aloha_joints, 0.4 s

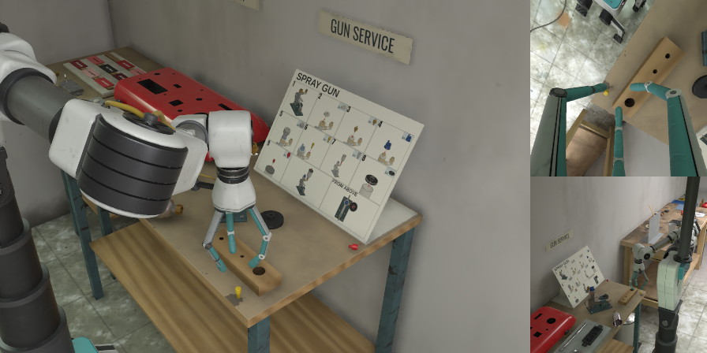R joints 95 86 -125 135 68 -69 49, 350 -387 74, 0 0 -100, 100 8 0, 52, tips 0 -33 199, 28 16 200, -28 17 199. Torso joints 471. Base. Camera -130 -1076 814, 53 65 -54, 78 -63 0
[1.655, 1.504, -2.181, 2.355, 1.180, -1.203, 0.849, 0.30, 0.000, -0.033, 0.199, 0.028, 0.016, 0.200, -0.028, 0.017, 0.199, 0.471, 0.000, 0.000, 0.000]

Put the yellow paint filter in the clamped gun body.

[1.592, 1.562, -2.209, 2.320, 1.109, -1.138, 0.728, 0.30, 0.000, -0.033, 0.199, 0.029, 0.015, 0.200, -0.028, 0.017, 0.199, 0.471, 0.000, 0.000, 0.000]
